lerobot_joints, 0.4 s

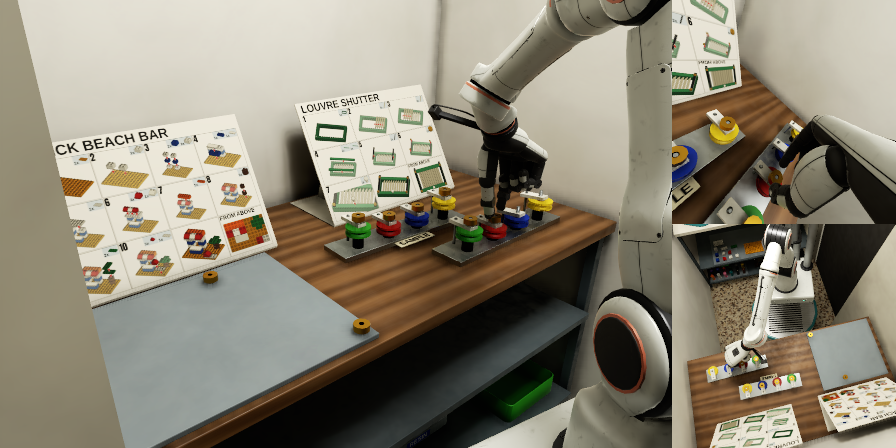R joints 20 14 107 -56 48 66, 599 -285 912, 1 0 -100, 36 -93 0, 16, tips 21 40 176, 22 93 178, 9 62 105, -14 57 94, -31 57 83. Torso joints 427. Base. Camera -155 471 1330, 81 -41 -41, -45 -89 -1
{"j1.pos": 19.8, "j2.pos": 14.1, "j3.pos": 106.9, "j4.pos": -56.0, "j5.pos": 47.5, "j6.pos": 66.0, "grip.pos": 12, "thumb_x.pos": 21.5, "thumb_y.pos": 40.2, "thumb_z.pos": 176.4, "index_x.pos": 21.8, "index_y.pos": 93.0, "index_z.pos": 178.3, "middle_x.pos": 8.5, "middle_y.pos": 62.1, "middle_z.pos": 104.9, "ring_x.pos": -13.7, "ring_y.pos": 56.8, "ring_z.pos": 93.5, "little_x.pos": -31.0, "little_y.pos": 56.5, "little_z.pos": 83.2, "t1.pos": 427.3, "forward.pos": 0.0, "left.pos": 0.0, "turn_left.pos": 0.0}

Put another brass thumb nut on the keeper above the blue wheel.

{"j1.pos": 12.4, "j2.pos": 10.2, "j3.pos": 106.9, "j4.pos": -56.0, "j5.pos": 53.9, "j6.pos": 64.4, "grip.pos": 16, "thumb_x.pos": 21.5, "thumb_y.pos": 36.3, "thumb_z.pos": 176.4, "index_x.pos": 21.6, "index_y.pos": 97.4, "index_z.pos": 177.6, "middle_x.pos": 8.3, "middle_y.pos": 62.3, "middle_z.pos": 104.9, "ring_x.pos": -13.7, "ring_y.pos": 56.8, "ring_z.pos": 93.6, "little_x.pos": -30.0, "little_y.pos": 56.1, "little_z.pos": 83.7, "t1.pos": 427.3, "forward.pos": -0.1, "left.pos": -0.2, "turn_left.pos": 0.0}
